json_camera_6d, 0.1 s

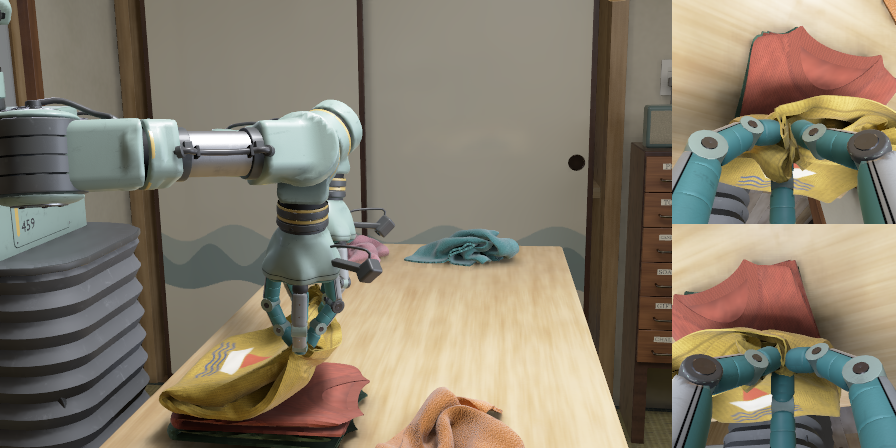R -43 142 982, -3 94 35, -87 15 -47, 4, tips 0 -10 144, 8 5 143, -9 4 143. L -26 113 1121, -6 100 7, 66 9 -74, 8, tips 0 13 145, 10 -3 145, -9 -7 145. Base. Camera 1290, -3 -98 -20
{"right": {"position": [-0.043, 0.142, 0.982], "rotation": [0.496, 0.313, -0.810, -0.868, 0.149, -0.474], "gripper": 0.004, "thumb": [0.000, -0.010, 0.144], "index": [0.008, 0.005, 0.143], "middle": [-0.009, 0.004, 0.143]}, "left": {"position": [-0.026, 0.113, 1.121], "rotation": [0.745, -0.003, 0.667, 0.664, 0.094, -0.742], "gripper": 0.008, "thumb": [0.000, 0.013, 0.145], "index": [0.010, -0.003, 0.145], "middle": [-0.009, -0.007, 0.145]}, "base": [0.000, 0.000, 0.000]}

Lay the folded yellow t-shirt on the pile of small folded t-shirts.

{"right": {"position": [-0.032, 0.158, 0.985], "rotation": [0.497, 0.309, -0.811, -0.867, 0.146, -0.476], "gripper": 0.000, "thumb": [0.000, -0.005, 0.141], "index": [0.002, 0.001, 0.139], "middle": [-0.001, 0.000, 0.139]}, "left": {"position": [-0.016, 0.129, 1.124], "rotation": [0.745, -0.001, 0.667, 0.664, 0.099, -0.741], "gripper": 0.000, "thumb": [0.000, 0.005, 0.141], "index": [-0.001, 0.000, 0.139], "middle": [0.000, 0.000, 0.139]}, "base": [0.000, 0.000, 0.000]}
